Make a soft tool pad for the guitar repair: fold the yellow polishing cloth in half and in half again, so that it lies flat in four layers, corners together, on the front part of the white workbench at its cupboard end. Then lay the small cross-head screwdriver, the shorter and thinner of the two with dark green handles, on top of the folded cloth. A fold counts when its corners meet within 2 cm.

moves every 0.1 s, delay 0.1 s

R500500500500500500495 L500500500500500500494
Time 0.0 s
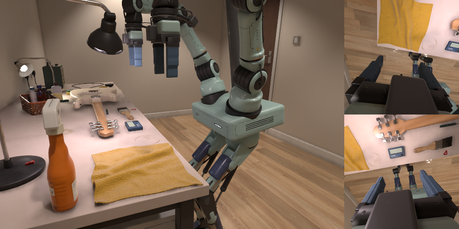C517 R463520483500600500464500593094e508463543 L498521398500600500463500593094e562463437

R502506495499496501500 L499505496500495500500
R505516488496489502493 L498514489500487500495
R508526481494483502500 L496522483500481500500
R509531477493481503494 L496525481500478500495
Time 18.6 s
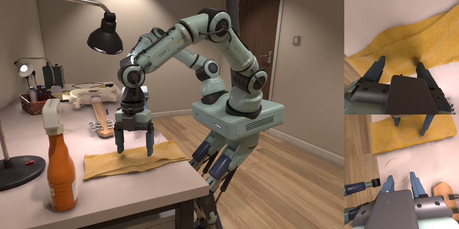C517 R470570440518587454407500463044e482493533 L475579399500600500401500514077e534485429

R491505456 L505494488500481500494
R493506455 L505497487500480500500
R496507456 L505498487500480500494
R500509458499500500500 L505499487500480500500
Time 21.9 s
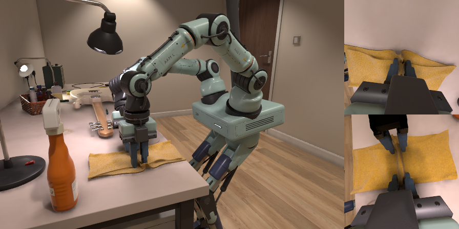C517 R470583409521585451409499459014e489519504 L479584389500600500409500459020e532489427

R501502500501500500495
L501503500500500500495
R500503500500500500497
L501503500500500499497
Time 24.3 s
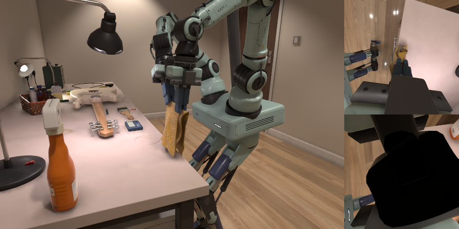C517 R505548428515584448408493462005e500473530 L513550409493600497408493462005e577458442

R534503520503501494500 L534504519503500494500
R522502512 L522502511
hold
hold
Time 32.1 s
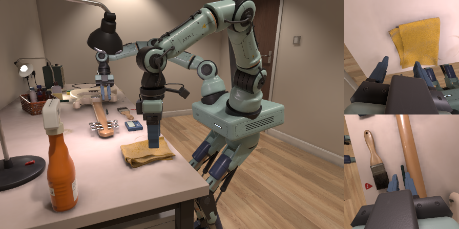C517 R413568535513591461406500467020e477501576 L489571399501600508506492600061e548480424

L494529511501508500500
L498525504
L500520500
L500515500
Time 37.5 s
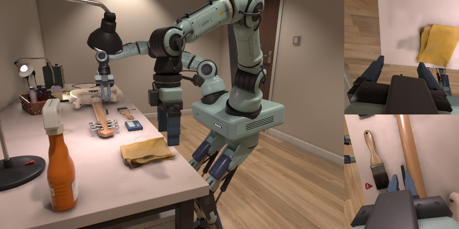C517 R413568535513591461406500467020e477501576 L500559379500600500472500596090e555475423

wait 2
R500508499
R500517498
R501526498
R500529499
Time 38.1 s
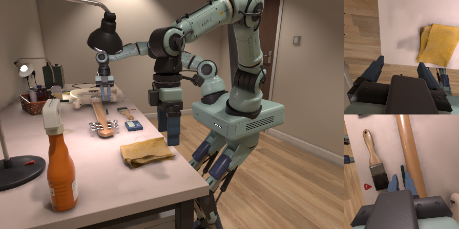C517 R413571535513591462406500467020e476503576 L500559379500600500472500596090e555476423

R500529500
R500527500
R500521500
R500515500
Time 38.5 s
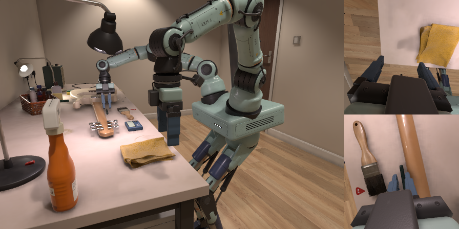C517 R413580534513591461406499467019e475506576 L500559379500600500472500596090e555475423

R500516500
R500516500501499498494
hold
R501508499501499498495 L498500500
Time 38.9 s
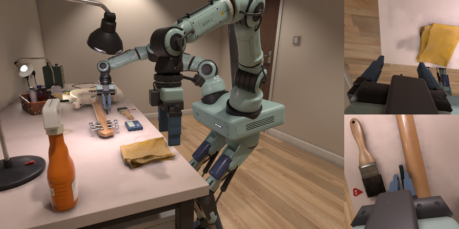C517 R413584535513591462406499467013e475508576 L500559379500600500472500596090e555476423

R501501499500500500500
R501501499500500500497
hold
R500499500
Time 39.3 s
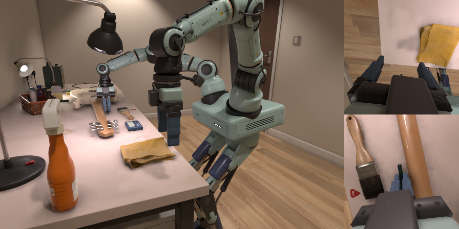C517 R413584534513591462406500467009e475508576 L500559379500600500472500596090e555476423

R500492500
R500483500
R501472499
R504467498
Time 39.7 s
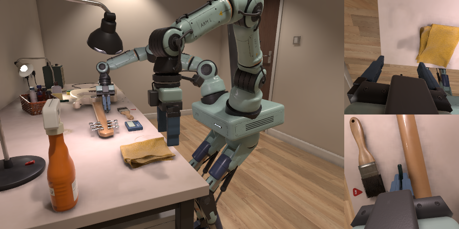C517 R414579534513591462406500466009e475506576 L500559379500600500472500596090e555476423

R511465495
R517466492
R520471491
R519478492
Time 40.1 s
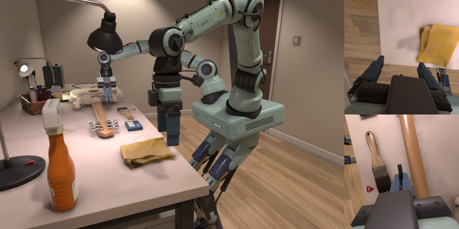C517 R419567532513591462406500467009e480496577 L500559379500600500472500596090e555476423

R512488495
hold
R501499500
hold
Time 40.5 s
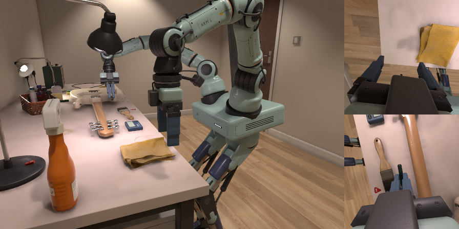C517 R422564531513591462406500467009e482492578 L500559379500600500472500596090e555476423

hold
R512500484500503500500
R524500468500506500500
R535499453500508500500
R538499450500509500500
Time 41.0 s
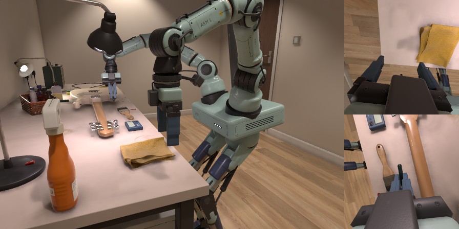C517 R428564522511591461404500472009e485487577 L500559379500600500472500596090e555476423

R539499448500510500500
R539499449500510499500
R539499448500510500500
R539499448500509500500
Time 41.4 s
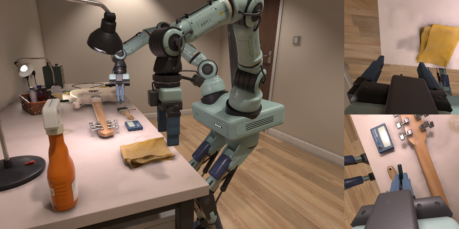C517 R442564503507591460401500484009e490479571 L500559379500600500472500596090e555476423

R538499448500509500500
R538499449500509500500
R538499449500510500500
R539499449500510500500
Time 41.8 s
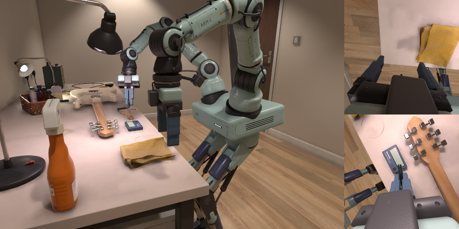C517 R456564485502592460400500495009e493474562 L500559379500600500472500596090e555476423

R539499449500510500500
R539499448500509500500
R539499448500509500500
R538500448500510499500
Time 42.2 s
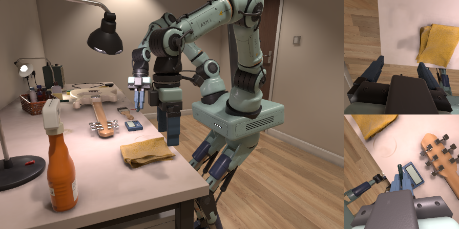C517 R470564466497592460400500507009e496471550 L500559379500600500472500596090e555476423

R536500448499510499500
R532501447499510500500
R528502446500509500500e512506454
R522504445500509500500e511511452
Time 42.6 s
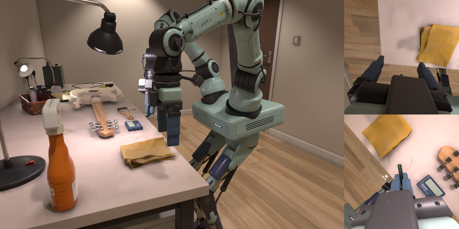C517 R483564448493591460402500519009e501471533 L500559379500600500472500596090e555476423

R514506445500508500500e509517452
R506508444500507500500e508521452
R498510446500506500500e505527454
R490511448500506500500e502533457
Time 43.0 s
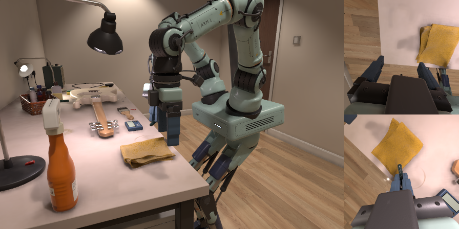C517 R486567428489592462404500528009e503479516 L500559379500600500472500596090e555476423

R485512450499505501500
R483513452499504501500
R485516459499503500500
R487519468500503500500
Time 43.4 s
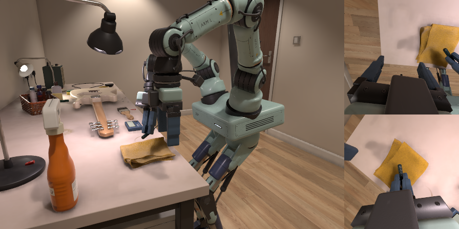C517 R481571410487592462406500533009e504493502 L500559379500600500472500596090e555476423

R491520479
R495520488
R497518494
R498517497
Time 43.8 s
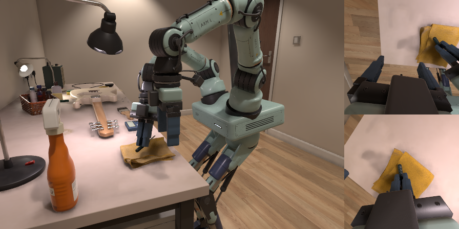C517 R479579405486592463406500535009e505502496 L500559379500600500472500596090e555476423

R498511498
R500506499500500500517
hold
R500500500
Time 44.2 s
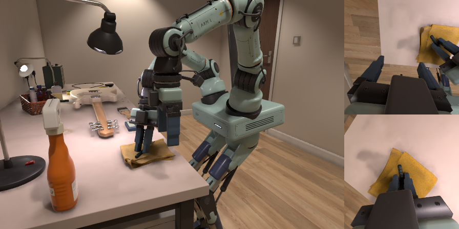C517 R478582404486592462406500535026e505504495 L500559379500600500472500596090e555476423

hold
hold
hold
hold
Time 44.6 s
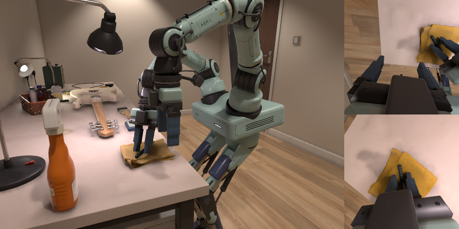C517 R478582404486592462406500535026e505504495 L500559379500600500472500596090e555476423

hold
hold
hold
hold
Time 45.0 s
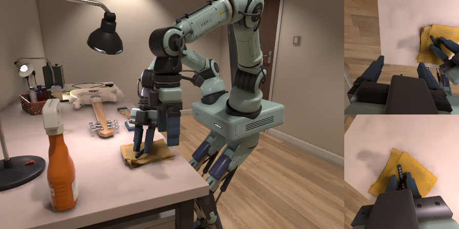C517 R478582404486592462406500535026e505504495 L500559379500600500472500596090e555476423

hold
hold
hold
hold
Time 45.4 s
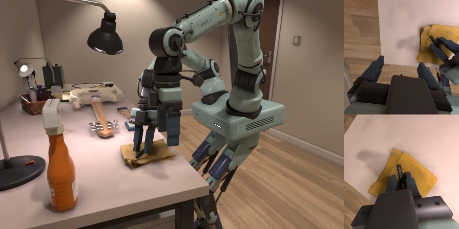C517 R478582404486592462406500535026e505504495 L500559379500600500472500596090e555476423

hold
hold
hold
hold
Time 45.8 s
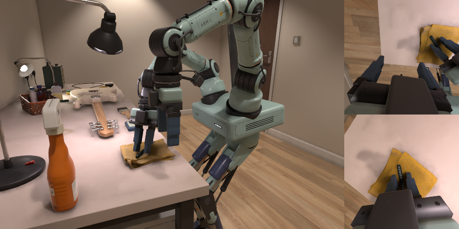C517 R478582404486592462406500535026e505504495 L500559379500600500472500596090e555476423

hold
hold
hold
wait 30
R501491503
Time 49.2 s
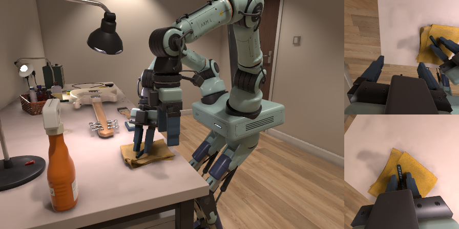C517 R478582404486592462406500535026e505504495 L500559379500600500472500596090e555476423

R503482506500500500507
R505472513
R509469522500500500527
R512467534
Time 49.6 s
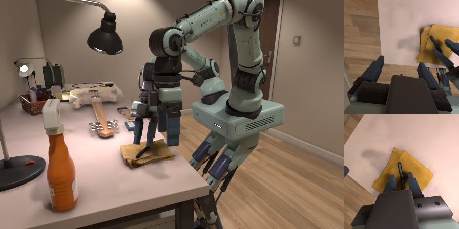C517 R480574408486591462406500535055e505496499 L500559379500600500472500596090e555476423

R516468543500500500521
R519470549
R519471550500500500514
R518474545
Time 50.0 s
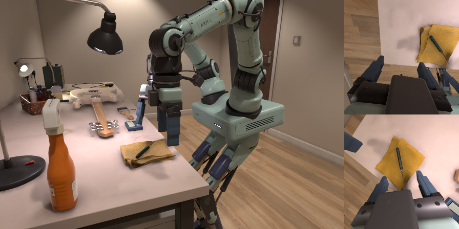C517 R486562424486591462406500535090e506478514 L500559379500600500472500596090e555476423

R514479538
R509487524
hold
hold
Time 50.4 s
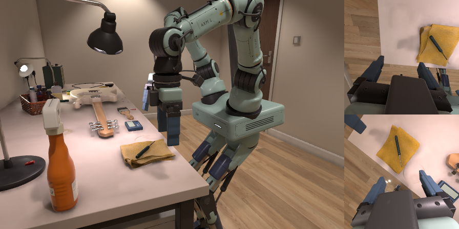C517 R489556435485591461406500535090e509470524 L500559379500600500472500596090e555476423

hold
hold
hold
hold
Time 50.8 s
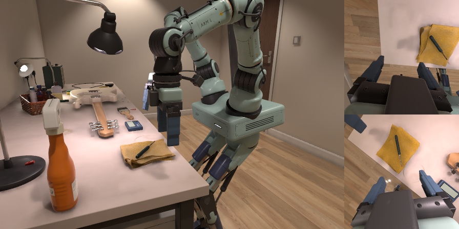C517 R489556434486591462406500535090e509470523 L500559379500600500472500596090e555476423

hold
hold
hold
hold
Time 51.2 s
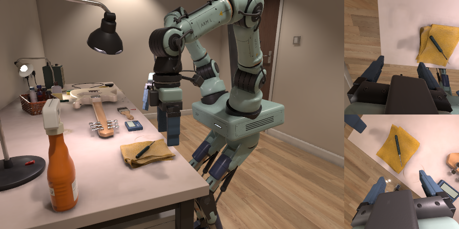C517 R489556434486591462406500535090e509470523 L500559379500600500472500596090e555476423

done
